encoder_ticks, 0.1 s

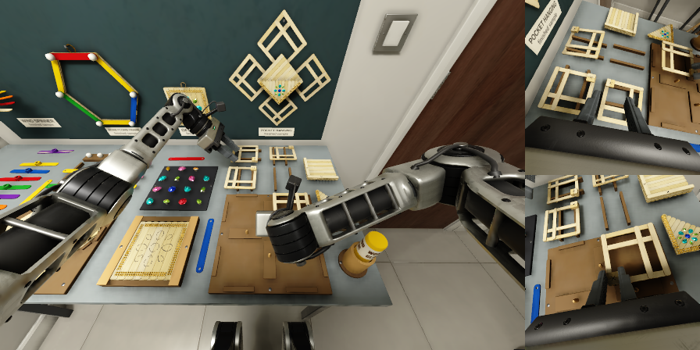R joints 74 22 -106 129 -151 97 111, 367 -43 58, 62 0 -78, 0 -100 0, 20. L joints 61 16 -36 49 -101 88 -72, 590 94 95, 0 -65 -76, -100 0 0, 43. Torso joints 396. Base. Head 0 46. Camera 121 0 471, 70 0 -72, 0 -100 0
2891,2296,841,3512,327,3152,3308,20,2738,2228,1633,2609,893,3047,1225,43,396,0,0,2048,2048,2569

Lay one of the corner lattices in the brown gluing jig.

2885,2299,835,3507,318,3144,3307,0,2738,2228,1633,2609,893,3047,1225,43,396,0,0,2048,2048,2568
